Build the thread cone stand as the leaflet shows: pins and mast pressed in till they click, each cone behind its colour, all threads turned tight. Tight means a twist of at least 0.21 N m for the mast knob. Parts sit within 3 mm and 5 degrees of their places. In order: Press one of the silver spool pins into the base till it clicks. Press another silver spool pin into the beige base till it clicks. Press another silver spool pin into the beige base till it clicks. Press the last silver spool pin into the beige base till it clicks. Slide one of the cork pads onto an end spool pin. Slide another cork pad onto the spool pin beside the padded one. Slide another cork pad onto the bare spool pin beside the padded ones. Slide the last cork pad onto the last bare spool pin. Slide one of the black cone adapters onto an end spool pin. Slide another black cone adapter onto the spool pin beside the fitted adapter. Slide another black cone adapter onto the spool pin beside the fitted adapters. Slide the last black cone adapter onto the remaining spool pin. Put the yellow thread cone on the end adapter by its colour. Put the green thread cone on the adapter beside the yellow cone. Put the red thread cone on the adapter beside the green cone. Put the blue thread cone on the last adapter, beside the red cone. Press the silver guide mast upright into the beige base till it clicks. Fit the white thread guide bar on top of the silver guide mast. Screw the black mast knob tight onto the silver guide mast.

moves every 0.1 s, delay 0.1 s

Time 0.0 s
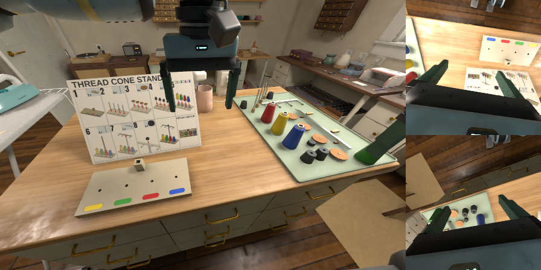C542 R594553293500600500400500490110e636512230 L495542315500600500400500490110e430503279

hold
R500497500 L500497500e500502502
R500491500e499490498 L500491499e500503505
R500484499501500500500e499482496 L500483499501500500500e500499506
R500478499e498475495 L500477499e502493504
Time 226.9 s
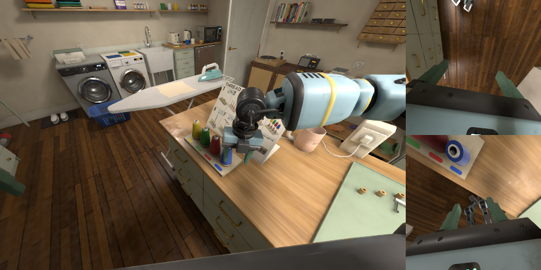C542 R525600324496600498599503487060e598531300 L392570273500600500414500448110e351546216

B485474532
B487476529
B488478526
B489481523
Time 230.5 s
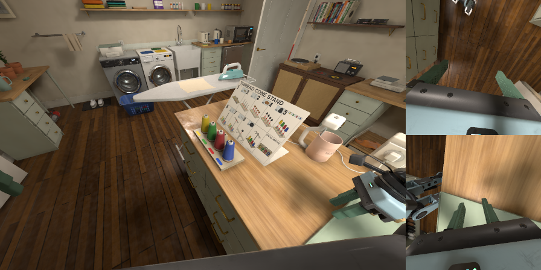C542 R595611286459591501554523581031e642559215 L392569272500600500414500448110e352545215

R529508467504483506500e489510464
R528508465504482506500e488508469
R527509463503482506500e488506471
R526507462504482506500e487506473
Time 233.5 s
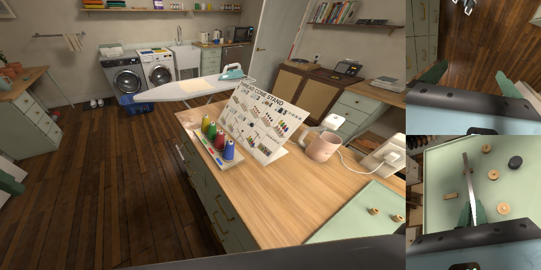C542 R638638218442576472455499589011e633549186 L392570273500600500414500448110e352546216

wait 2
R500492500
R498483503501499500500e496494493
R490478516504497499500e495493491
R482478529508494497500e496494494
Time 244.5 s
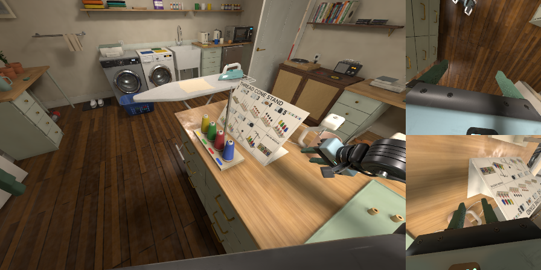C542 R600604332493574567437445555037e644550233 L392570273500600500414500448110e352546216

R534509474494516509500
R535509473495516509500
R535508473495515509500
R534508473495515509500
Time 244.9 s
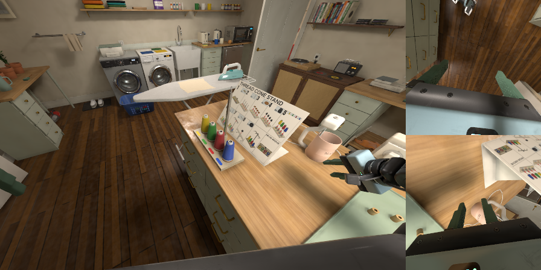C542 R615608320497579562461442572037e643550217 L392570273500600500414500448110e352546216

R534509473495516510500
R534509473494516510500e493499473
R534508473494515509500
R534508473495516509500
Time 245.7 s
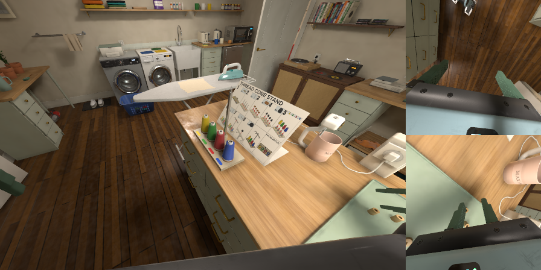C542 R645616295499587550516451586037e637547195 L392570273500600500414500448110e352546216

R533509473494516510500e496501491
R533508473495516509500e497501494
R533508473495516509500e497502495
R534508473495516509500e499503498
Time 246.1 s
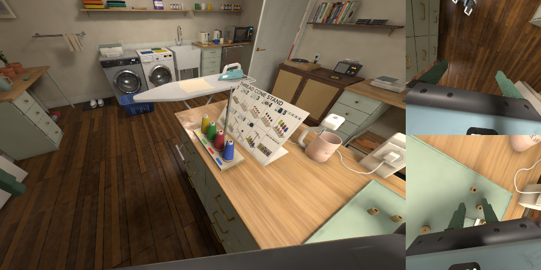C542 R660619283497590544543462582037e635547191 L392570273500600500414500448110e352546216

R533508473494515509500e500503500
R533508473494515509500e502503503
R533508474495516509500e502504504
R533507474495516509500
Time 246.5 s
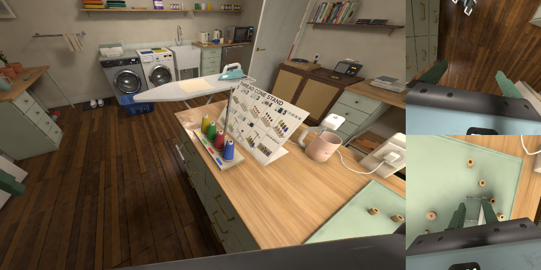C542 R674623271493592537566476571037e635549191 L392570273500600500414500448110e352546216

R532508473495515509500
R531508475495515509500
R529510476495514508500
R522511483496510506500
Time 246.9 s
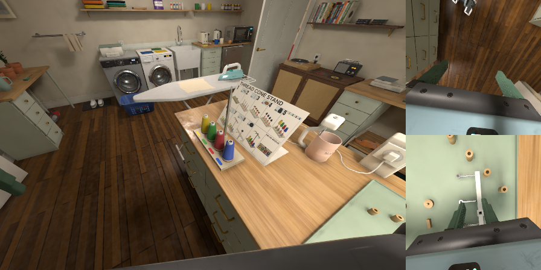C542 R688627260488594533583492555037e637551195 L392570273500600500414500448110e352546216

R514512489498507503500
R507508495499504501500
hold
hold
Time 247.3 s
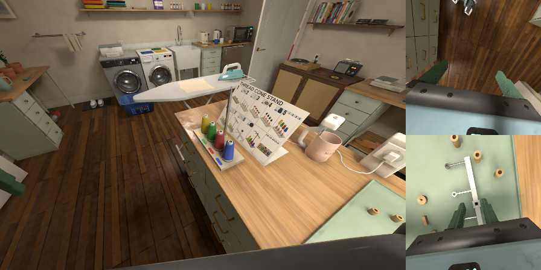C542 R694631255486594532588498547037e639554200 L392570273500600500414500448110e351546216

hold
hold
R503509500
R506518501501500500500
R505523502e502516510
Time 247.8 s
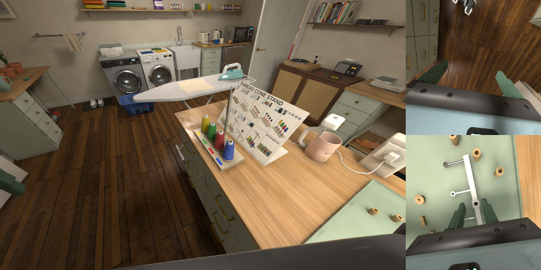C542 R695634255486594532588497547037e640554201 L392570273500600500414500448110e352546216

R502522500500501500463
R500514500500501500500
R500506500
R500502500
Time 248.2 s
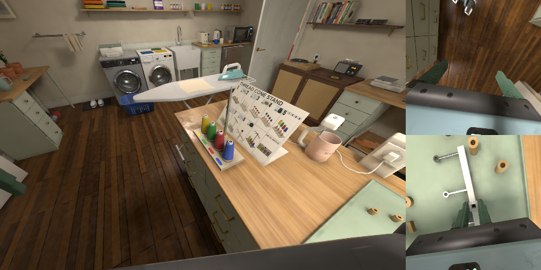C542 R695641256486594532589497546020e640560205 L392570273500600500414500448110e352546216

hold
hold
hold
R500495500
R499486500
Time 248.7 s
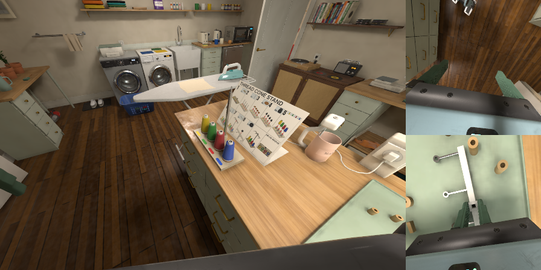C542 R695641256486594532589497546020e640560205 L392570273500600500414500448110e352546216

R496472502
R492460506
R485456511
R477459518e494482484
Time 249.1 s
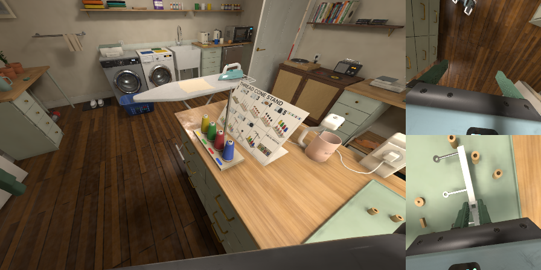C542 R694630257486594532589497546020e639553200 L392570273500600500414500448110e351546216

R470465523
R465470526
R462475528
R461480529
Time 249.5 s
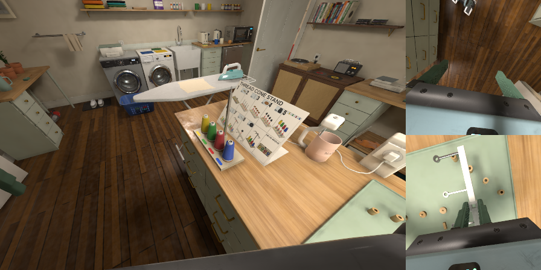C542 R681613266486594532589497546020e637545194 L392570273500600500414500448110e351546216

R460482530499500501500
R460483530e501494505
R459484531500500500500
R459484531
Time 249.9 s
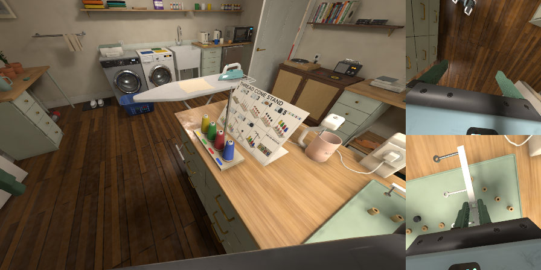C542 R664604279486594532589498546020e637540195 L392570273500600500414500448110e352546216

R460484530
R460484530
R460484531e507502520
R460484531500500500500e508504524
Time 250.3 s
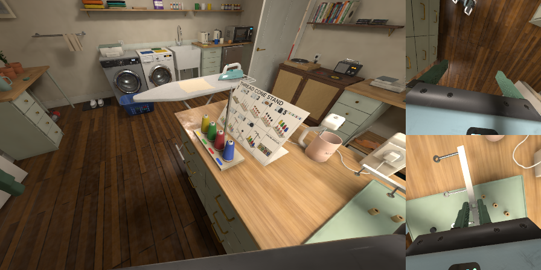C542 R645597293486594532589498546020e638537201 L392570273500600500414500448110e352545216

R460483531e508504528
R460483530e508506531
R460484530
R460483531
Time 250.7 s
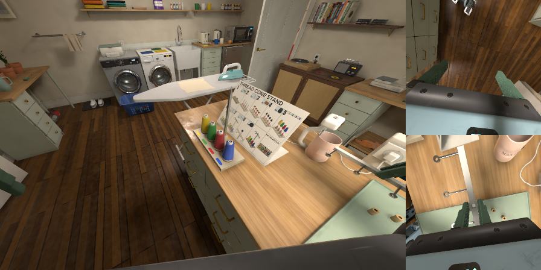C542 R627590307485594531589498546020e642540213 L392570273500600500414500448110e352546216

R460484531
R459484531
R459484531
R460483531
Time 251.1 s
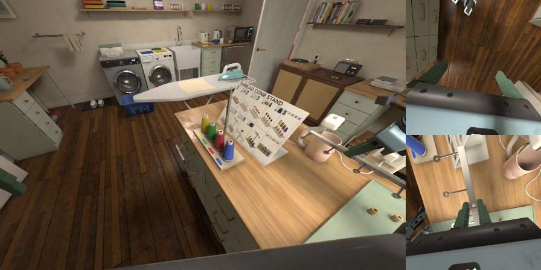C542 R609583321485594531589499546020e644545233 L392570273500600500414500448110e351546216

R460483531500501500500
R459483531
R459483531
R460483531501500500500
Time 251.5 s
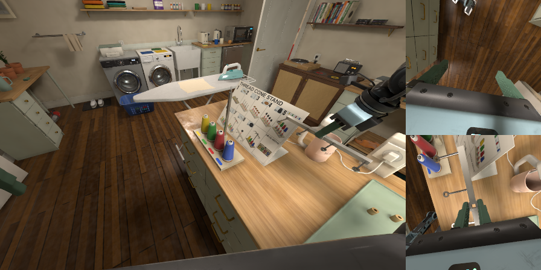C542 R591575334485594530589500546020e638552257 L392570273500600500414500448110e351546216

R459484531
R459484531e469495546
R459483531
R459483530
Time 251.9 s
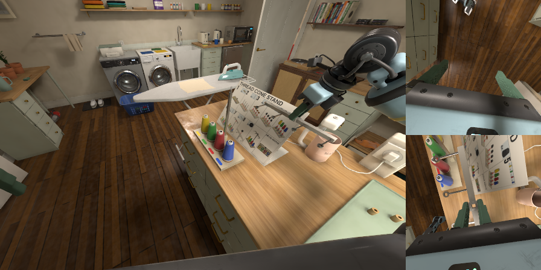C542 R573568348485594530589500546020e626552279 L392570273500600500414500448110e351546216

R459483530
R460484531
R460484531
R459483530500500500500
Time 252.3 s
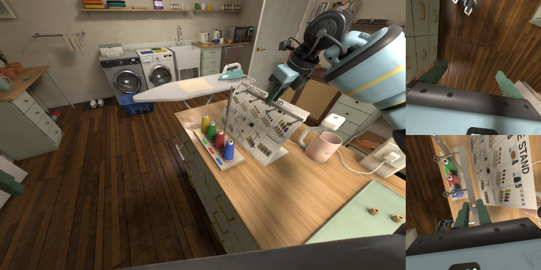C542 R555560361485594530589500546020e608548296 L392570273500600500414500448110e352545216

R459483530
R459485531
R461490530
R464496527
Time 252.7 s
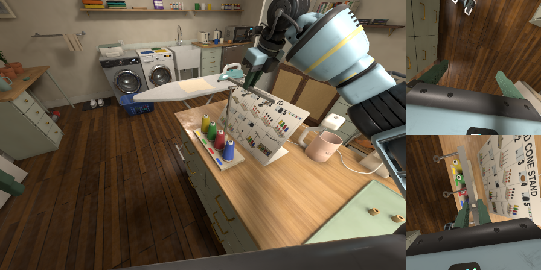C542 R537553375485594530589500546020e587539306 L392570273500600500414500448110e352545216

R476506518
R489514509
R498511504
R501504501500500501500
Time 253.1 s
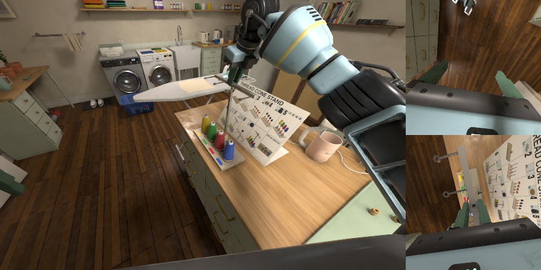C542 R526554383485594530589499546020e573537309 L392570273500600500414500448110e352545216

hold
hold
hold
hold
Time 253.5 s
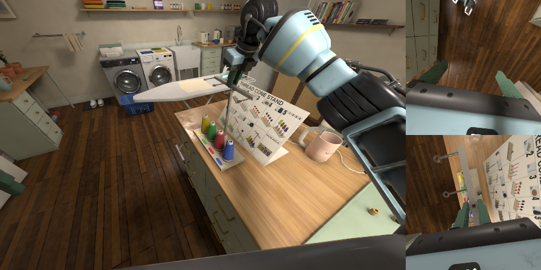C542 R526555383484594530589500546020e573538309 L392570273500600500414500448110e352546216

hold
R501500507
R502500515500501501500
R502501517
R503501515501500501500
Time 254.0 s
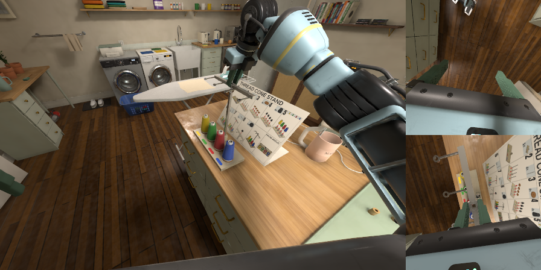C542 R527555386484594530589501545020e570536309 L392570273500600500414500448110e351546216

R502503509
R501506503
R500508500
R500508500
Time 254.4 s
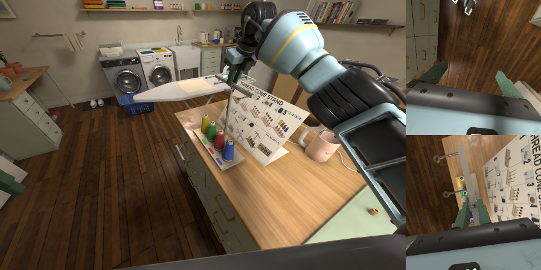C542 R527557391483594531589501545020e567536310 L392570273500600500414500448110e352546216

R500508500
R500507500
R500506500
R500507500
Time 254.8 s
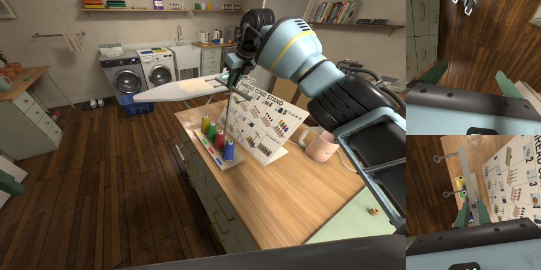C542 R528560391483593531589501545020e569538310 L392570273500600500414500448110e352546216

R500508500
hold
R499499500
hold
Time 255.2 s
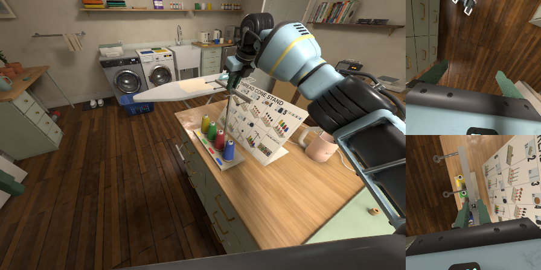C542 R528562391483594531589501545020e570539310 L392570273500600500414500448110e352545216

hold
R499501500
R499502500
R500503500
R500502500500500500520
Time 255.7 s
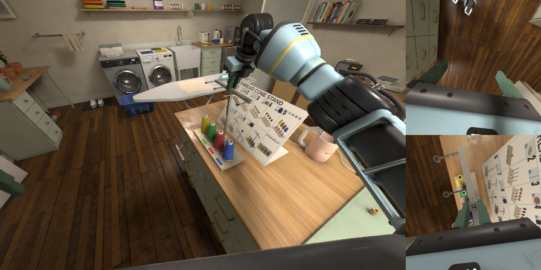C542 R528562391483594531589501545020e569540310 L392570273500600500414500448110e351546216

hold
hold
hold
R500500500
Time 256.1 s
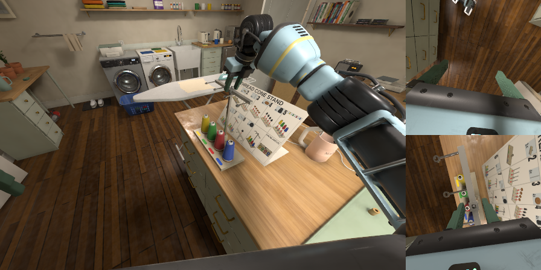C542 R528563391483594531589501545040e570540310 L392570273500600500414500448110e352545216

hold
hold
R500492500
R500484500
R500475500
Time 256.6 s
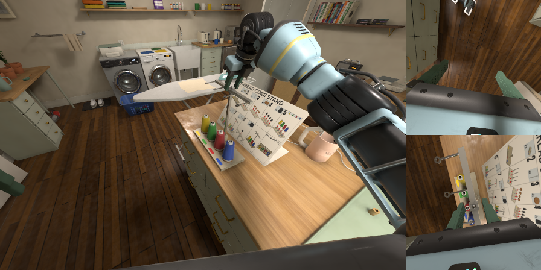C542 R528561391483594531589501545040e569539310 L392570273500600500414500448110e351545216

R500471500
R500474500
R499482500
R500491500
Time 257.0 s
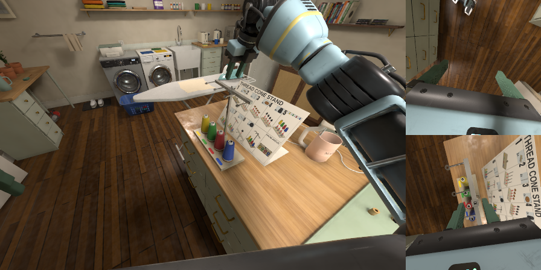C542 R528550391483594531589501545040e564531309 L392570273500600500414500448110e352545216

hold
hold
hold
hold
B501502497
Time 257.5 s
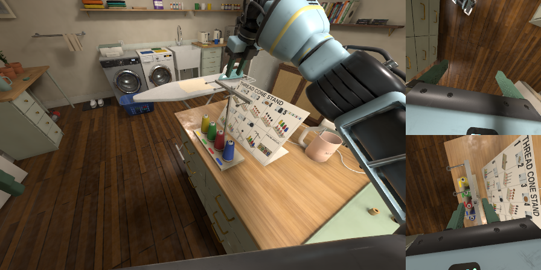C542 R528548391483594531589501545040e563529308 L392570273500600500414500448110e352545216

B503504493
B505507488
B508511483
B510514478
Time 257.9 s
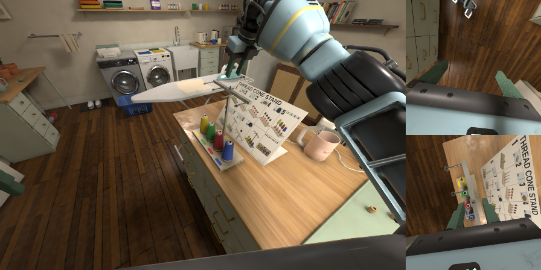C542 R528548391483593531589501545040e562529309 L392570273500600500414500448110e351546216

B512516473
B513519469
B515522465
B518524461
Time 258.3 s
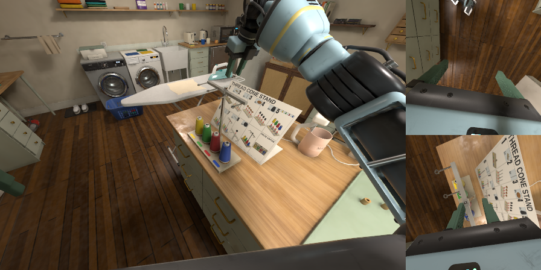C542 R528548391483593531589501545040e562529308 L392570273500600500414500448110e351546216

B520526457
B521528453
B522530450
B524532447
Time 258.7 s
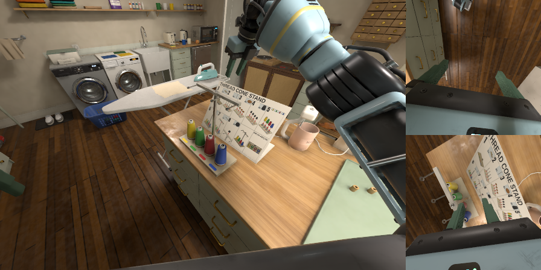C542 R528548391483593531589501545040e563529308 L392570273500600500414500448110e352545216

B525533444
B526534442
B527535441
B528536440
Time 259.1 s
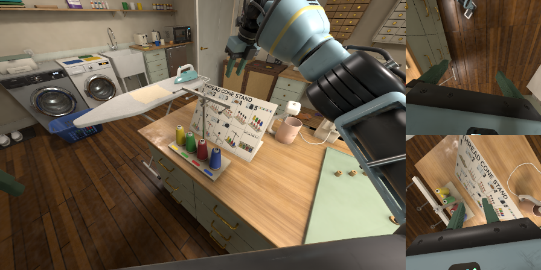C542 R528548391483593531589501545040e563529308 L392570273500600500414500448110e352545216

B528537438
B528537438
B528537438
B528537438
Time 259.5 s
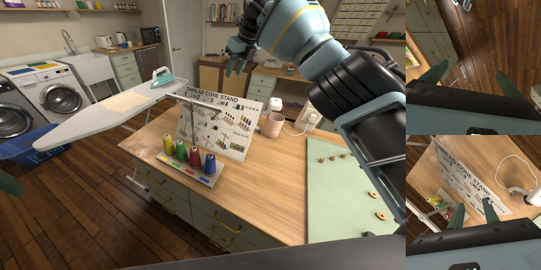C542 R528548391483593531589501545040e563529308 L392570273500600500414500448110e352545216

B528537438
B528536439
B527535441
B526534443
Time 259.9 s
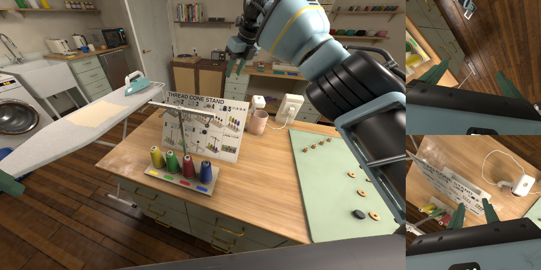C542 R528548391483593531589501545040e563529309 L392570273500600500414500448110e352545216

B525533445
B524531447
B522530451
B520528454
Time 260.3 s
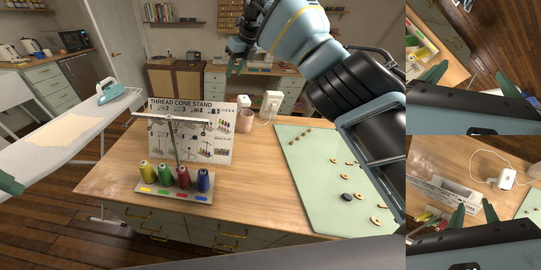C542 R528548391483593531589501545040e563529308 L392570273500600500414500448110e352545216

B519526457
B517523461
B515521465
B513518470
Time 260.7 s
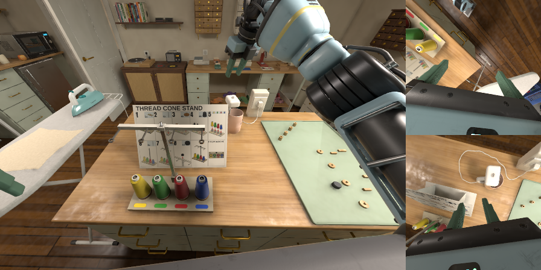C542 R528548391483593531589501545040e563529308 L392570273500600500414500448110e352545216

B512516474
B510513479
B507510483
B504507488
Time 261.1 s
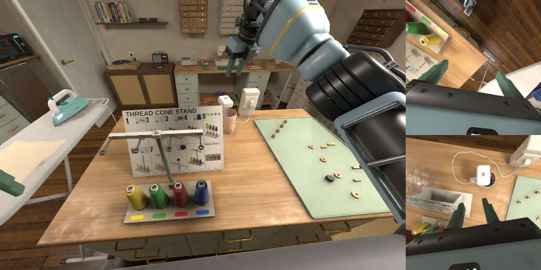C542 R528548391483593531589501545040e563529308 L392570273500600500414500448110e352545216

B502504494
hold
hold
hold
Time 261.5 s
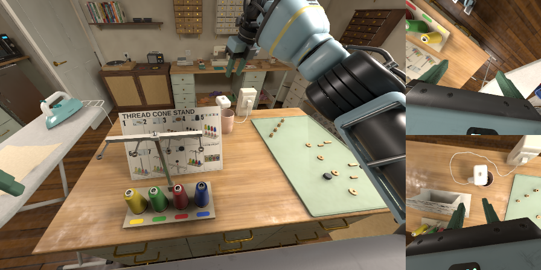C542 R528548391483593531589501545040e563529308 L392570273500600500414500448110e352545216

hold
hold
R506499497500497499508
R513500493500493499500
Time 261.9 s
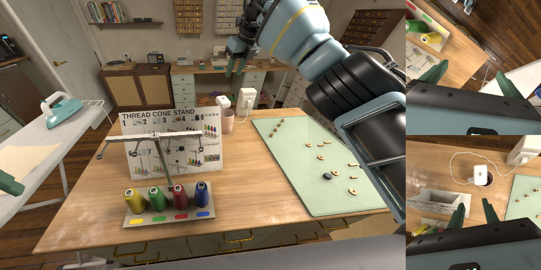C542 R528548390483594531589501546041e563529308 L392570273500600500414500448110e352546216

R522508488500489498500
R529517484499485497500
R533523482499483497500
R534524481499482496500
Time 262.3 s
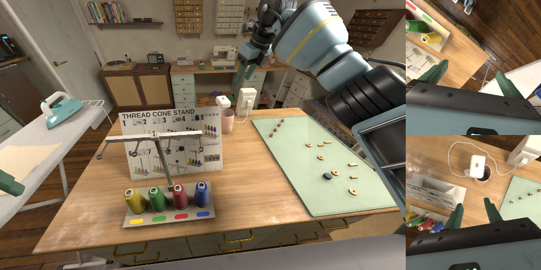C542 R538553385481594528579497562048e576535308 L392570273500600500414500448110e351546216

R535525481499482496500
R534525481499482497500
R534525481499482497500
R535524481499482496500
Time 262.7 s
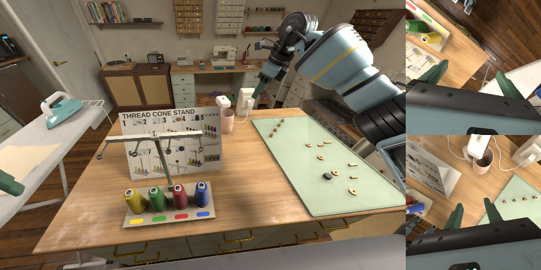C542 R553564376480596522559493581048e595544303 L392570273500600500414500448110e352546216

R535525481499482496500
R534525481499482497500
R535525481499482497500
R535524481499482496500
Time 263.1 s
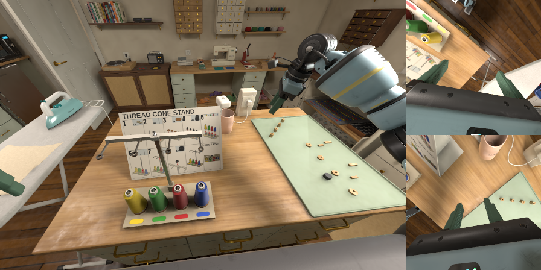C542 R569575368481597516534491594048e609551296 L392570273500600500414500448110e352546216

R535524481499482496500
R535525481499482496500
R534525481499482496500
R534525481498482497500
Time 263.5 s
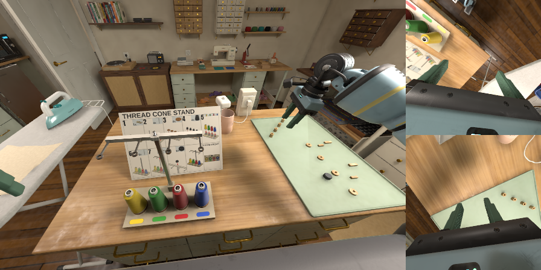C542 R584586359483598511506490599048e619555286 L392570273500600500414500448110e352546216

R535525481499482497500
R536525482499482496500
R535524482499482496500
R535524481499482496500
